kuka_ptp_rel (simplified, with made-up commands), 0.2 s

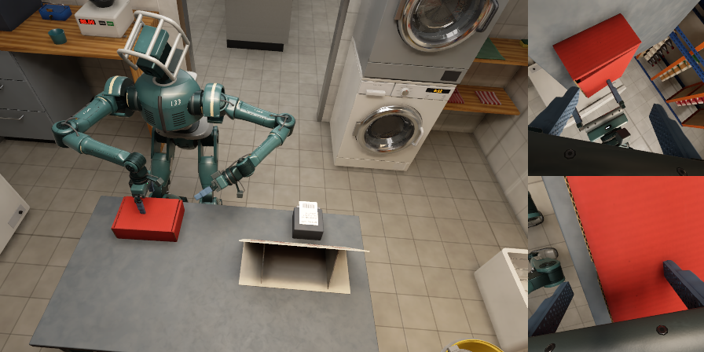R joints 98 17 -98 94 -88 83 -15, 461 -17 90, 9 1 -100, 100 2 9, 110. L joints 56 79 -60 114 -48 38 -105, 464 213 160, 41 -81 -41, 72 1 69, 86. Torso joints 290. Base. Camera 1214 465 1194, -64 -1 -76, -6 100 4

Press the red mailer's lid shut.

R: PTP_REL {A1 -0.55, A2 -0.05, A3 -0.32, A4 -0.05, A5 -0.37, A6 -0.42, A7 0.02}
